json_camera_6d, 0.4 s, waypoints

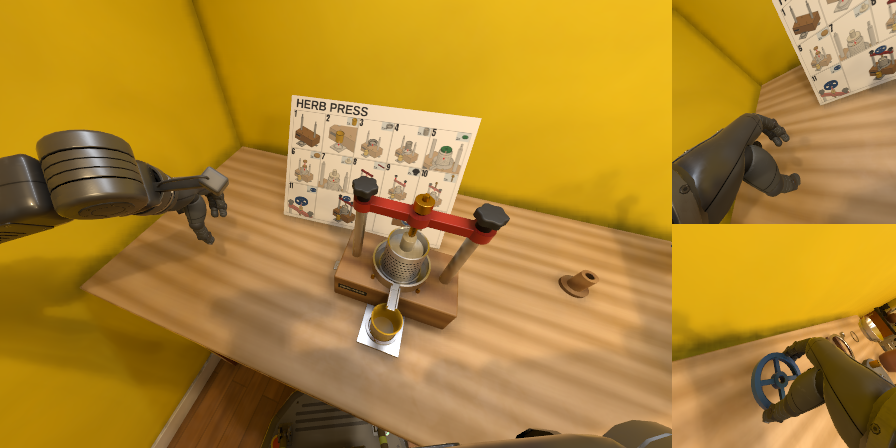R 804 66 510, 0 65 76, 96 -20 18, 84, tips 15 -2 126, 24 98 126, 6 97 126, -10 41 57, -21 40 52. L -236 0 454, -1 65 76, 8 76 -65, 52, tips 15 -13 125, 24 -80 126, 7 -80 125, -10 -40 66, -22 -40 60. Base. Head -5 45. Camera 488, 0 -65 -76
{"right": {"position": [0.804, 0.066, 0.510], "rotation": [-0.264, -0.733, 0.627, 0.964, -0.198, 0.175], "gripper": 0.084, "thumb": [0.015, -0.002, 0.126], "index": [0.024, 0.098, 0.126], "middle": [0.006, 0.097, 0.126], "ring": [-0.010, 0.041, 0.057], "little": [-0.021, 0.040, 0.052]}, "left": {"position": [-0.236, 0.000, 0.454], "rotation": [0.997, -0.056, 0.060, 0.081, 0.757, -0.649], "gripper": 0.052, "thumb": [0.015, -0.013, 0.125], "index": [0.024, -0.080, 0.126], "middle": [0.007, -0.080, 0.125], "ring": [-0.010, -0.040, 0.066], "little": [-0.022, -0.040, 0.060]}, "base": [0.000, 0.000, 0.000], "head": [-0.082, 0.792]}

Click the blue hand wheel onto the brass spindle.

{"right": {"position": [0.802, 0.058, 0.502], "rotation": [-0.273, -0.730, 0.626, 0.962, -0.203, 0.182], "gripper": 0.069, "thumb": [0.017, 0.040, 0.124], "index": [0.023, 0.076, 0.127], "middle": [0.005, 0.075, 0.124], "ring": [-0.011, 0.041, 0.057], "little": [-0.021, 0.041, 0.052]}, "left": {"position": [-0.235, 0.000, 0.454], "rotation": [0.997, -0.056, 0.059, 0.081, 0.756, -0.649], "gripper": 0.052, "thumb": [0.015, -0.013, 0.125], "index": [0.024, -0.080, 0.126], "middle": [0.007, -0.080, 0.125], "ring": [-0.010, -0.040, 0.066], "little": [-0.022, -0.040, 0.059]}, "base": [0.000, 0.000, 0.000], "head": [-0.084, 0.792]}
